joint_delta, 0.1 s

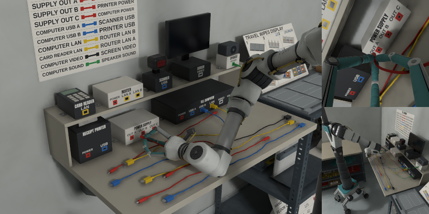R joints 54 38 -116 93 -22 -95 -47, 628 -270 910, 86 -47 -20, -18 10 -98, 3, tips 0 -9 199, 6 3 199, -6 3 199. Torso joints 483. Base. Camera 107 860 1621, 35 -84 -42, -93 -38 -1

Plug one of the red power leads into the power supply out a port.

R522494467503520493519497t500505499i493495497m506496498 B500500500
